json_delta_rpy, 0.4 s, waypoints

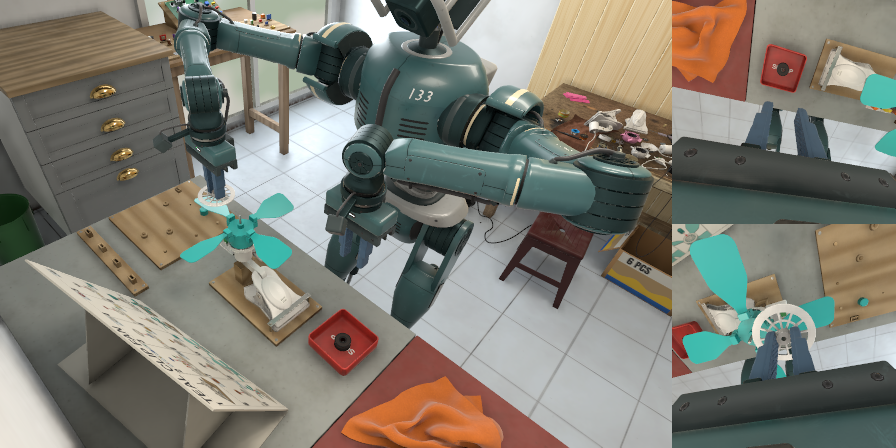R 437 -183 1048, 0 0 -100, -6 -100 0, 17. L 389 151 1075, 0 0 -100, 2 -100 0, 28. Base. Camera 821 459 1615, -58 -47 -67, -68 73 7

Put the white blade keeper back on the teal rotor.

{"right": {"position": {"x": -12.7, "y": 57.5, "z": -13.0}, "rotation": {"roll": 0.3, "pitch": -0.1, "yaw": 4.6}, "grip": 0.00}, "left": {"position": {"x": 0.0, "y": -0.3, "z": 0.3}}}
